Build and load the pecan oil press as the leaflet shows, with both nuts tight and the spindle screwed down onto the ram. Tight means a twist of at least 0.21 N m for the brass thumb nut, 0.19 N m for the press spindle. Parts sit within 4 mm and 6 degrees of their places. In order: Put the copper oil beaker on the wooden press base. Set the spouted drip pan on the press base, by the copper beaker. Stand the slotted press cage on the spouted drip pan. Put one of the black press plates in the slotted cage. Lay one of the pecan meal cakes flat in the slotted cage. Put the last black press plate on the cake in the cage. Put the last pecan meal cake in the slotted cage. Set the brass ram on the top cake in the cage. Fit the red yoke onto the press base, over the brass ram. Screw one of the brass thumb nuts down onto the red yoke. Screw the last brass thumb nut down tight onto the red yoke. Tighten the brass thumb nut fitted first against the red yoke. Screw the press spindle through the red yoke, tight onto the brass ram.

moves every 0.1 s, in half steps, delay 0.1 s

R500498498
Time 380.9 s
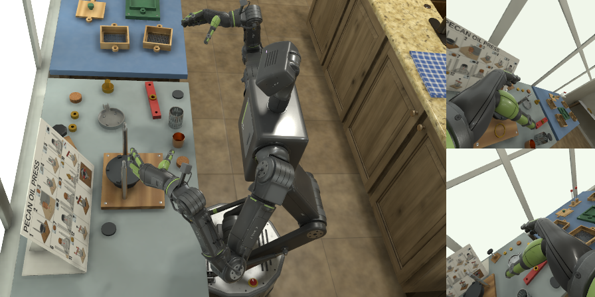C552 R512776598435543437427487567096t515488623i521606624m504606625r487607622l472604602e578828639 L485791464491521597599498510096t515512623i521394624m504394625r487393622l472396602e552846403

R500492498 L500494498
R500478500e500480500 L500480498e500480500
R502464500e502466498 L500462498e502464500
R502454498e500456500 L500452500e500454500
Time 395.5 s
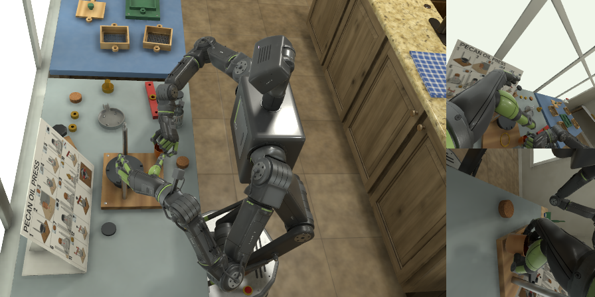C552 R488856512453578459566500425026t517518607i516575607m506544564r490541557l479541552e524815616 L478778448487521597599498514096t515512623i521394624m504394625r487393622l472396602e548833390

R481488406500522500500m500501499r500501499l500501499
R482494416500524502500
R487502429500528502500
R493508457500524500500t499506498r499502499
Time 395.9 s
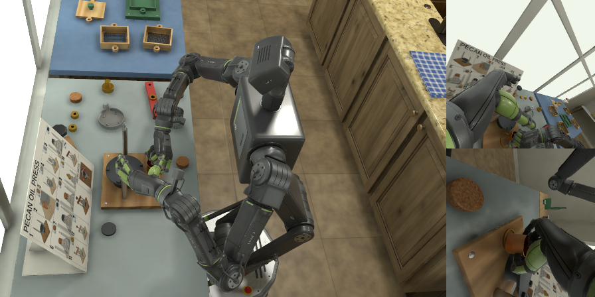C552 R484855493446578468551501414026t517518607i516575607m506545563r490542556l478542551e513825601 L479778448487521597599498514096t515512623i521394624m504394625r487393622l472396602e548833390

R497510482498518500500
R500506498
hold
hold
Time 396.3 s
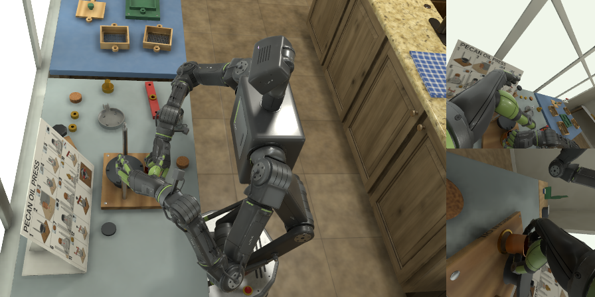C552 R483856491444578472544500410026t517518607i516575607m506545563r490543556l478542551e513828598 L479778448487521597599498514096t515512623i521394624m504394625r487393622l472396602e548833390

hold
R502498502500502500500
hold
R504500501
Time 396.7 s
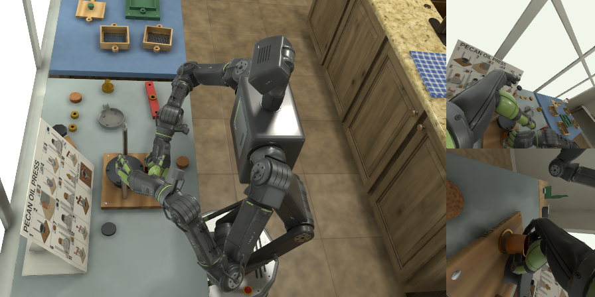C552 R483856491443578473543500410026t517518607i516575607m506545563r490543556l478542551e513828598 L479778448487521597599498514096t515512623i521394624m504394625r487393622l472396602e548833390

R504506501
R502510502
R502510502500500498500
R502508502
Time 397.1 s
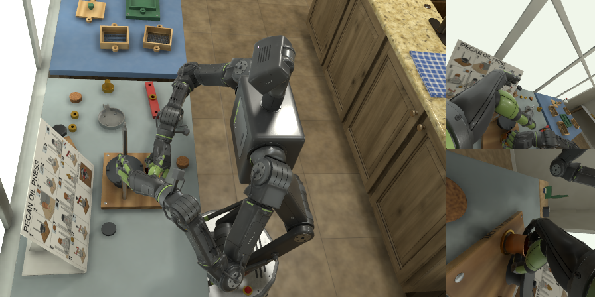C552 R483858491444578473543500410026t517518607i516575607m506545563r490543556l478542551e514829598 L479778448487521597599498514096t515512623i521394624m504394625r487393622l472396602e548833390

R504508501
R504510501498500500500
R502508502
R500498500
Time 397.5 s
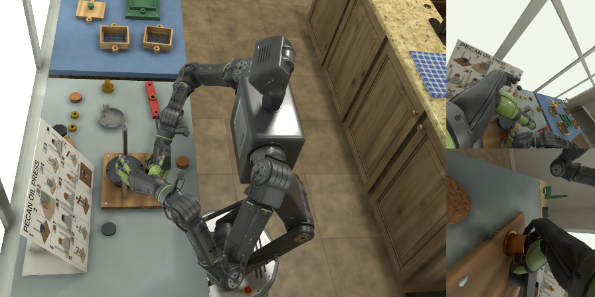C552 R484860491444578471543498410026t516518607i516575607m507545563r490543556l478542551e515830598 L479778448487521597599498514096t515512623i521394624m504394625r487393622l472396602e548833390

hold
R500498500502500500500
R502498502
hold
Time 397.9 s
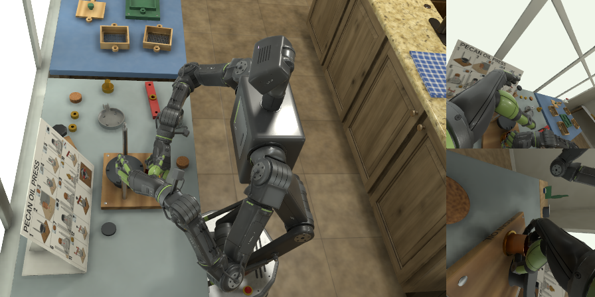C552 R484859491444578472543499410026t516518607i516575607m506545563r490543556l478542551e514830598 L479778448487521597599498514096t515512623i521394624m504394625r487393622l472396602e548833390

hold
R500500502t500503499i501496499
Rt500500499i500499500
Rt499498500i500502500
Rt499495503i499504502
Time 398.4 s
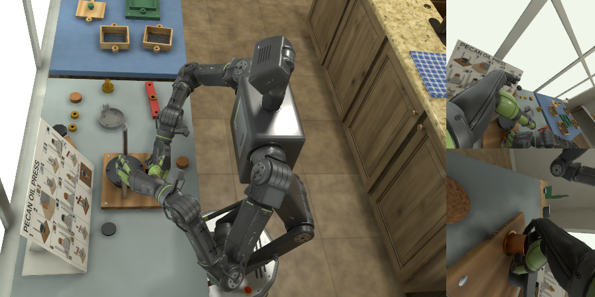C552 R484860491444578472544499410028t516517607i516577607m506545563r490543556l478542551e514829598 L479778448487521597599498514096t515512623i521394624m504394625r487393622l472396602e548833390

Rt499493507i499507508m500500502r500499502l500499501
R502494500t499494506m500501505r501496503l501497503
R502472500t499497503m500499507r500499505l500499504
R502448500t500499501m500498510r500499504l500499503
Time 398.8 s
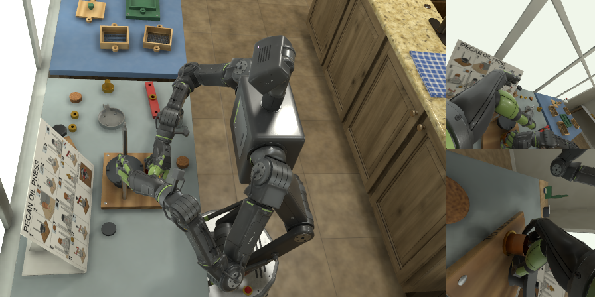C552 R484857491444578473543499410039t515510613i515584615m506545568r490540559l478540553e514829598 L479778448487521597599498514096t515512623i521394624m504394625r487393622l472396602e548833390

R502440502t500500501m500498506r500501505l501500505
R502448502m500500503
R502470502r500500503l501500504
Rl500500502
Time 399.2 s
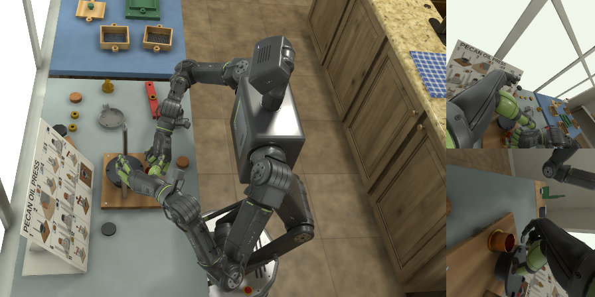C552 R484847491444578473544499410038t515510614i515584615m506544574r490541564l479539558e510825597 L479778448487521597599498514096t515512623i521394624m504394625r487393622l472396602e548833390

Rr500499501
Rr500499501
hold
Rt500498502i500503503m499500504r500500501
Rt501492507i502510508m499503522
Rt500485509i506517509m498525542
Rt499483506i506516505m500549543
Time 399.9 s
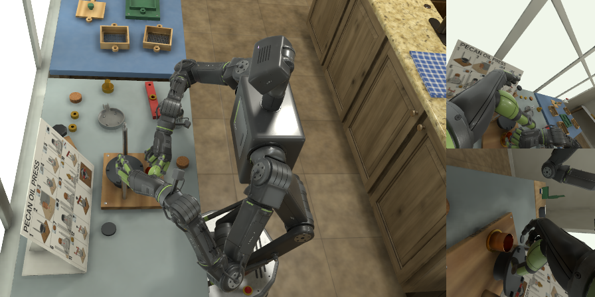C552 R484847491444578472544499410048t516505619i516592622m506544590r490540566l479539560e510825597 L479778448487521597599498514096t515512623i521394624m504394625r487393622l472396602e548833390

Rt499487502i506506502m501556526
Rt501494500i504503499m502535507
Rt501497500m501518500
hold
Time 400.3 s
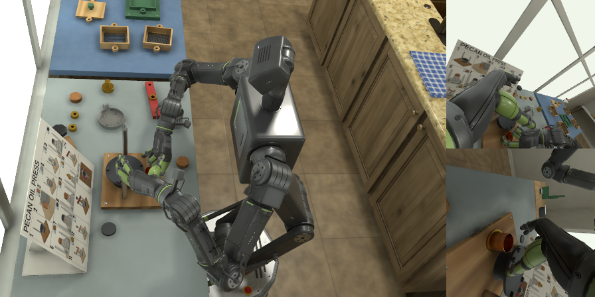C552 R484847491444578472544499410096t515489623i524604625m506601625r490540566l479539560e510825597 L479778448487521597599498514096t515512623i521394624m504394625r487393622l472396602e548833390

hold
R505486515501506494500t499506501i500493501m500493500
R507478533504512487500t499512501i500483501m500488500
R507484558507516483500t500515501m500488500
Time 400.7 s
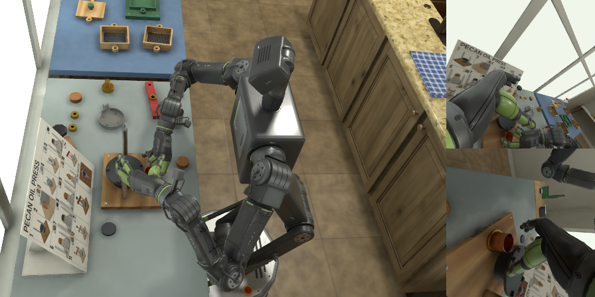C552 R484846493446580475541498409094t515492624i524600625m506602625r490540566l479539560e510823599 L479778448487521597599498514096t515512623i521394624m504394625r487393622l472396602e548833390

R504494576509518480500t500512500i500487500m500488500
R483504586511520478500t500512500i500487500m500488500
R463510583510520476500t500513500i500487500m500488500
R442512578510520476500t500512500i500488500m500488500
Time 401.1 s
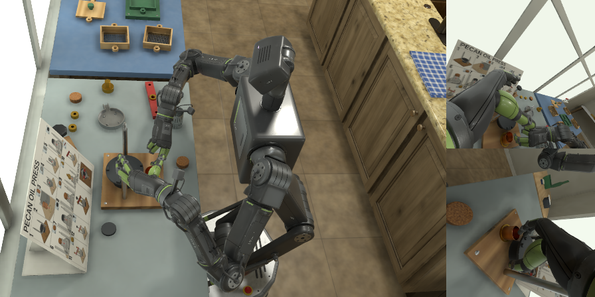C552 R483846510457589488528500404059t515509624i524581625m506586625r490540566l479539560e516816610 L479778448487521597599498514096t515512623i521394624m504394625r487393622l472396602e548833390

R431514574511518480500t500510500i500488500m500488500
R424516569509516482500t500509500i500490500m500488500
R421516565509516482500t500510500i500495500m500489500
R419514564509516482500t500503500i500498500m500495500
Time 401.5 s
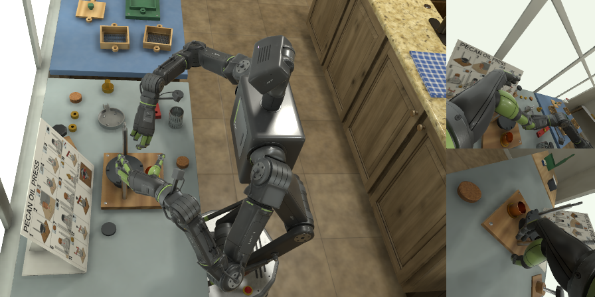C552 R467850526471596499515504401031t515522625i524566625m506570626r490540566l479539560e515812611 L478778448487521597599498514096t515512623i521394624m504394625r487393622l472396602e548833390

R419514564507516483500t500504500m500497500
R419518564507516483500t500502499i499498500m500498499
R421520563508516485500t501507498i499496499m500496498r500500498l500500498
R428522558510516484500t500502500i500499500m500499500r500500499l500499500
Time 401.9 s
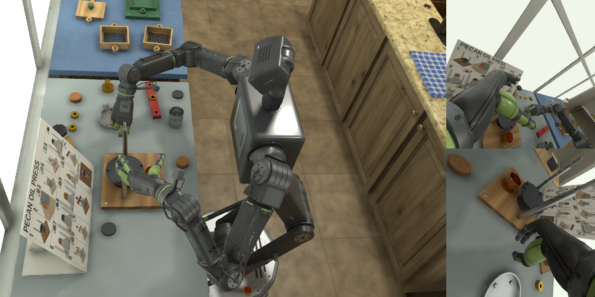C552 R449855540485599507504508400022t515527624i524565625m506565625r490540566l479539560e509812606 L479778448487521597599498514096t515512623i521394624m504394625r487393622l472396602e548833390

R437524551511518482500t500505500i500499500m500498500r500500499l500500499
R460522531509516482500t500508498i500497499m500497499r500500497l501500497
R482516513506512487500t500498500i500502500m500502500r500500501l501500501
R497508505505506495500t500495501m500503501l500500502
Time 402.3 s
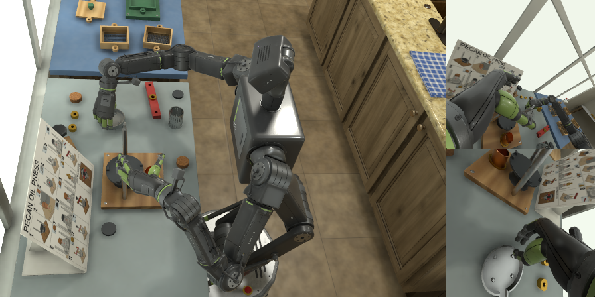C552 R438860549500599514494514401012t515535623i523562624m506562624r490540563l479539557e503811599 L478778448487521597599498514096t515512623i521394624m504394625r487393622l472396602e548833390

Rl500500502
hold
hold
R500510498500502500500t500505500i500496500m500495500
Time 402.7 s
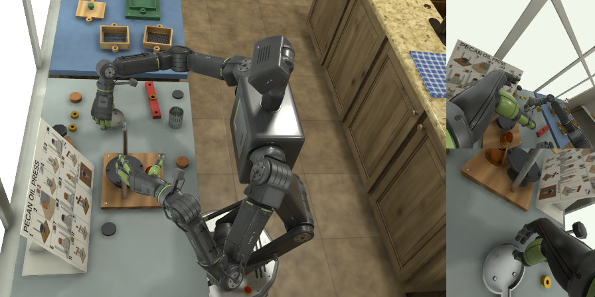C552 R438861550501599516493516402022t515528624i524565625m506565625r490540566l479539559e503811599 L479778448487521597599498514096t515512623i521394624m504394625r487393622l472396602e548833390

R498520498
R500522498500502500500t500505500i500496500m500495500
R502518500t500504500i500496500m500495500
R502510500t500504500i500496500m500495500
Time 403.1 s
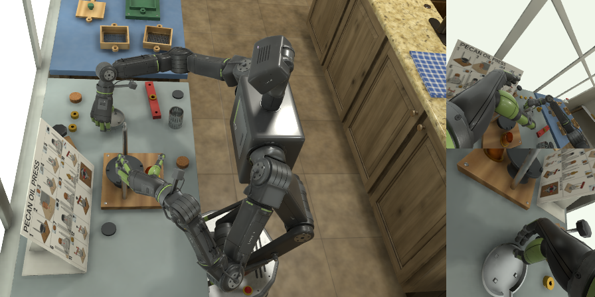C552 R438865549502599516492516402012t515534624i524561625m506560625r490540566l479539559e503813598 L478778448487521597599498514096t515512623i521394624m504394625r487393622l472396602e548833390

Rt500504500i500496500m500495500
Rt499504500i500496500m500495500
Rt500504500i500496500m500495500
Rt500504500i500496500
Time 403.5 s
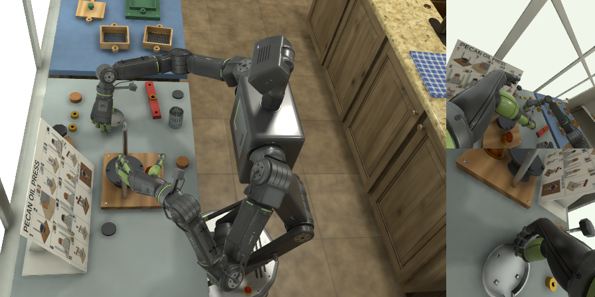C552 R438866549502599516491516402001t515538624i524556625m506554626r490540566l479539559e503813598 L479778448487521597599498514096t515512623i521394624m504394625r487393622l472396602e548833390

Rt500500499i500495500m500500499
Rt501507498i499498499m500496498
Rt502520492i498493496m499489494r500500498l500500498
Rt504531486i497488494m499485492r500500497l501500497
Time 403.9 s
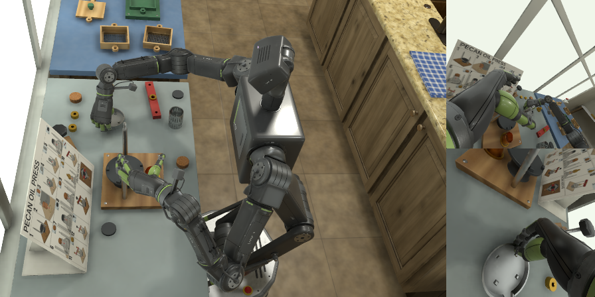C552 R438866549502599516492516402000t515539624i523553625m506552625r490540566l479539559e503813598 L479778448487521597599498514096t515512623i521394624m504394625r487393622l472396602e548833390

R502496502t503524490i498490496m499488494r500500497
R502486502i498491496r500500497l501501497
R504470499500502500500r500500497
R504444497498512500500m500488493r500500497l500500498
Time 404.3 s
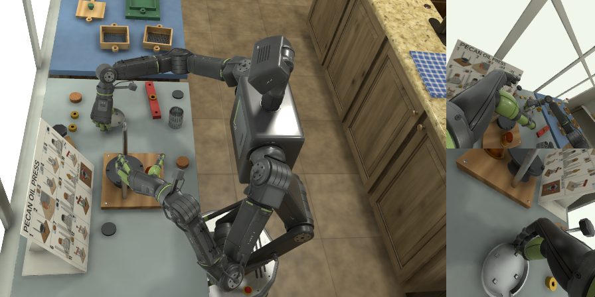C552 R438865550502599516491516402000t515541624i524552625m505552625r490540562l479540556e503812598 L479778448487521597599498514096t515512623i521394624m504394625r487393622l472396602e548833390

R507420495500524500500t502523489r500500497l500500498
R518406487502532500500t502527487i497489495m499486492l500500498e504464526
R532404475500536500500t502530484i497488494m497485491r500501498l500501498e506464527
R545410462500538500500t503533482i497486493m498484490r500501498l500501498e508470523
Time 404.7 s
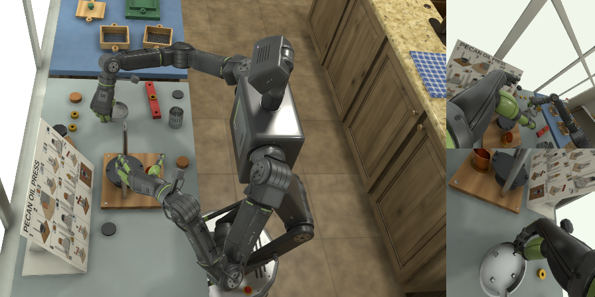C552 R440848547505599515473516405000t516541624i523552624m505551625r490540559l479540553e505805604 L479778448487521597599498514096t515512623i521394624m504394625r487393622l472396602e548833390

R555418455500536498500
R564430447500534498500i495487494r499501499l500501499
R572438442500534498500i493489495
R573444440502534498500
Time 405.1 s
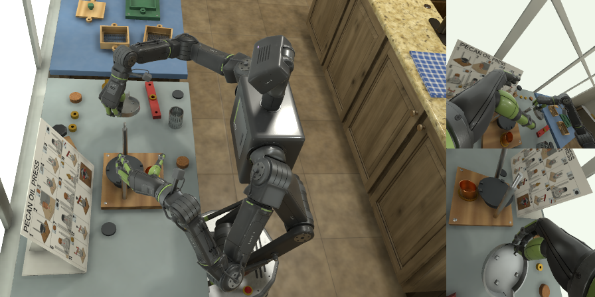C552 R453831537509599513449516415000t516541624i526551624m506552625r490541557l478541551e506801607 L479778448487521597599498514096t515512623i521394624m504394625r487393622l472396602e548833390

R575448437502532498500i495486493r500502499
R575450437500532500500
R573448438500534500500
R562444435500536498500
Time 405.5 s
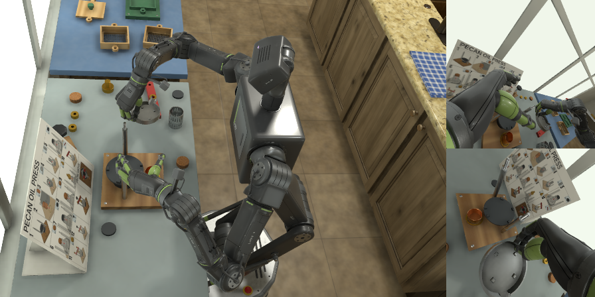C552 R469820524512599511430516431000t516542624i524552624m506551625r490543556l478542551e500797601 L479778448487521597599498514096t515512623i521394624m504394625r487393622l472396602e548833390

R546444434500536498500e451456433
R520446438500538498500e455440434
R493446442500538498500e466420439 Le498500500
R463450449500538498500e474422441
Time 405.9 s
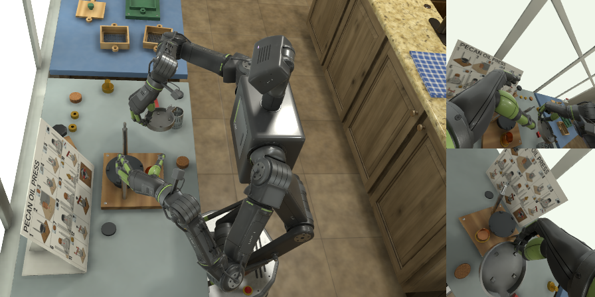C552 R476809509515599507414517452000t516542624i524552624m506551625r490543556l478542551e490784587 L479779448487521597599498514096t515512623i521394624m504394625r487393622l472396602e548833390

R438450455500538498500t502531483e481430444
R425468463500538498500e487446445
R420480470500538500500e489464447
R429506477500536500500e490488453
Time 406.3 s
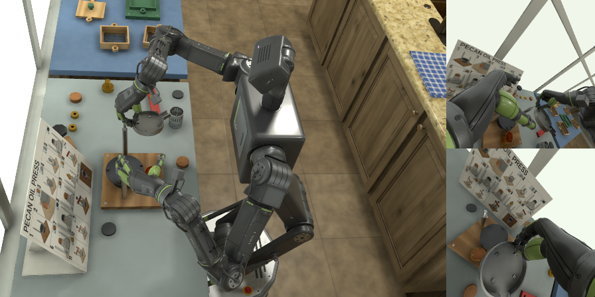C552 R462800499518598503404518479000t516542624i524552624m506551625r490543556l478542551e487772575 L478779448487521597599498514096t515512623i521394624m504394625r487393622l472396602e548833390

R442528481498536502500e489508457
R457558487498538502500e491526467
R472582492500538500500
R486598498500534500500
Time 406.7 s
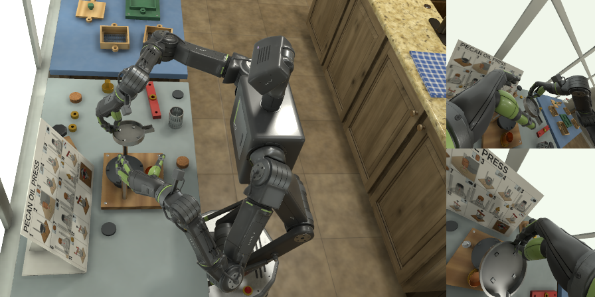C552 R451810494518598498402518507000t516542624i524552624m506551625r490543556l478542551e485776567 L479778448487521597599498514096t515512623i521394624m504394625r487393622l472396602e548833390

R496600503500532500500
R503602504500530500500t501531483
R503594504500528500500
R503570504500522500500e500532488
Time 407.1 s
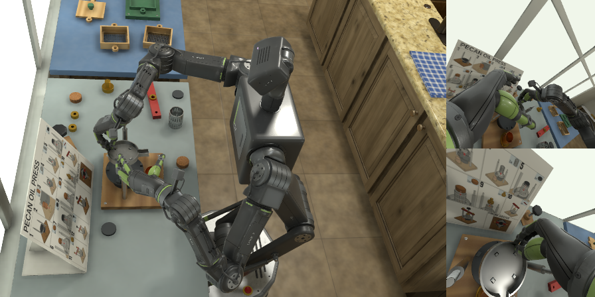C552 R449832494517598494407518531000t516542624i524552624m506551625r490543556l478542551e484788564 L479778448487521597599498514096t515512623i521394624m504394625r487393622l472396602e548833390

R502546502500514500500
R502520502
R503506504500502500500
hold
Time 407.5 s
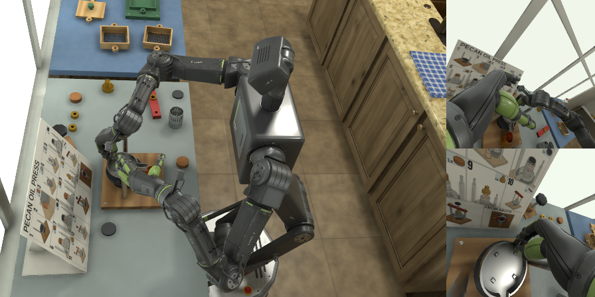C552 R449841494516598493410518539000t516542624i524552624m506551625r490543556l478542551e484791563 L479778448487521597599498514096t515512623i521394624m504394625r487393622l472396602e548833390

hold
R502496502498500498500
hold
R503498504502498500500
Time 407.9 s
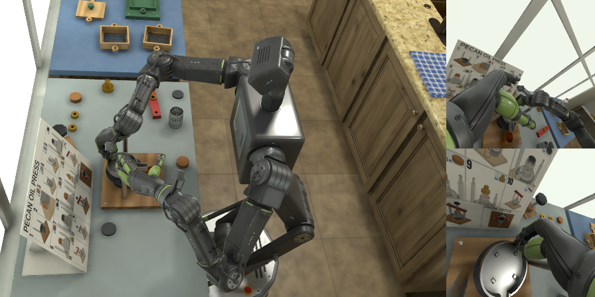C552 R449841494517598492410518539000t516542624i524552624m506551625r490543556l478542551e484791563 L479778448487521597599498514096t515512623i521394624m504394625r487393622l472396602e548833390

R505502503504494499500
R507506503506490497500
R507508503506490497500
R504508501504494499500
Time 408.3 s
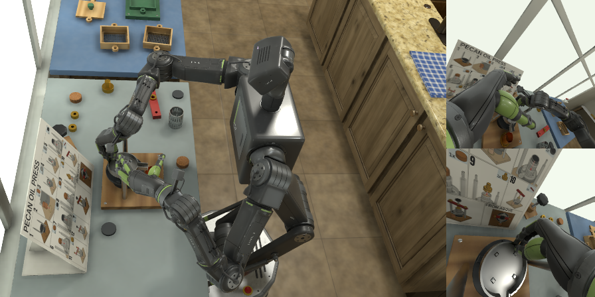C552 R450843494518598497408518535000t516542624i524552624m506551625r490543556l478542551e484791563 L479778448487521597599498514096t515512623i521394624m504394625r487393622l472396602e548833390

R502508502
R502508502500498500500
R503508504
R503508504t500531483i496486494m498485491
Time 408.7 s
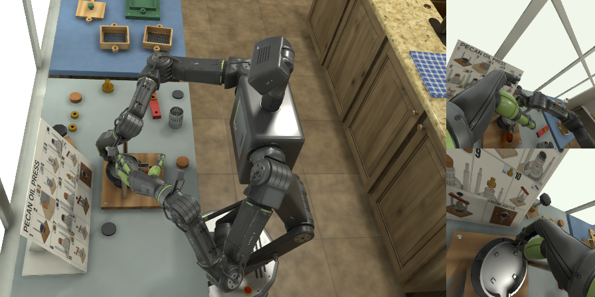C552 R450845494518598499407517533000t516542624i524552624m506551625r490543556l478542551e485792562 L479778448487521597599498514096t515512623i521394624m504394625r487393622l472396602e548833390

R502508502500500500500
R502508502502498500500
R502504502
R502502502
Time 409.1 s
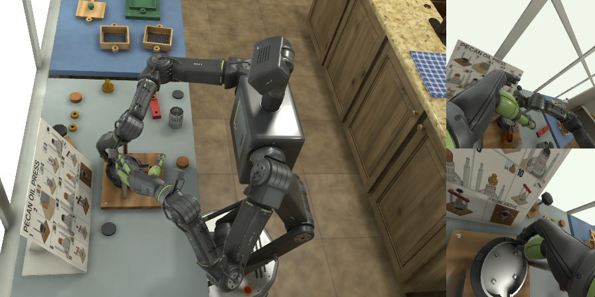C552 R450847494518598500407517532000t516542624i523552625m507551625r490543556l478542551e485793562 L479778448487521597599498514096t515512623i521394624m504394625r487393622l472396602e548833390

R502496502
hold
hold
R502498502
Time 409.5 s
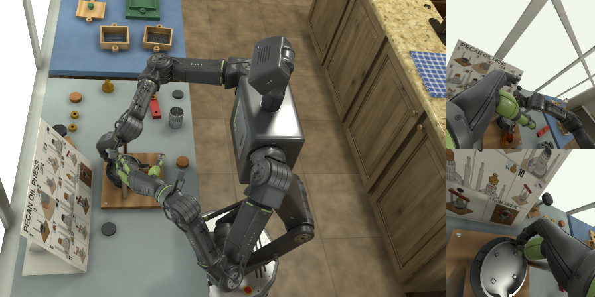C552 R450847494518598500407517532000t516542624i522552625m507551625r490543556l478542551e485793562 L479778448487521597599498514096t515512623i521394624m504394625r487393622l472396602e548833390

hold
hold
Rt499518492i499492496m498491495
Rt500502500i500499500m500499500
Rt500498500i500502500m500502500
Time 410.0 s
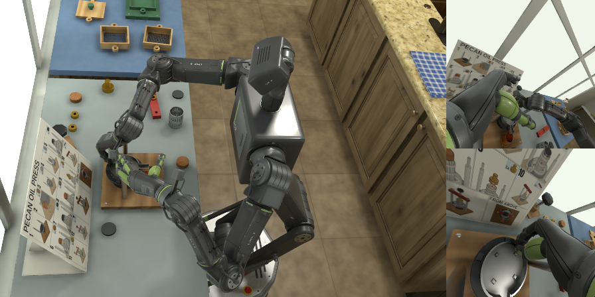C552 R450847494518598500407517532000t515541624i523553625m507551625r490543556l478542551e485793562 L479778448487521597599498514096t515512623i521394624m504394625r487393622l472396602e548833390

R503494504t500497500i500504500m501504500
R503482504t500494500i500507500m500509500r500499502l500499501
R500470502t500494500i500507501r500498504l500499504
R500478502t500496500i500503500r500497505l500499503
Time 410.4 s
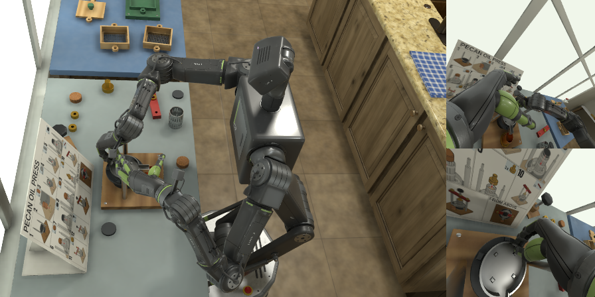C552 R450845495518598500407517532007t516536624i523558625m507558625r490542557l478541552e484792562 L479778448487521597599498514096t515512623i521394624m504394625r487393622l472396602e548833390

R502490502i501500500m499501500r500499506l501499505
Rl500500503
Rr500500504l500500503
Rt499500500
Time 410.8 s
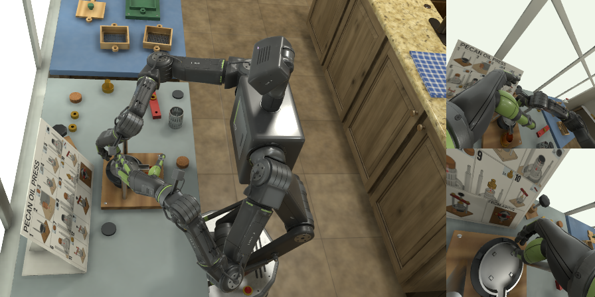C552 R450843494518598500407517532012t516533624i524560625m506561625r490541564l478540557e484791562 L479778448487521597599498514096t515512623i521394624m504394625r487393622l472396602e548833390

hold
R503498504r500500501l501500501
R503498506
Rl500499501
R501498504l500499501
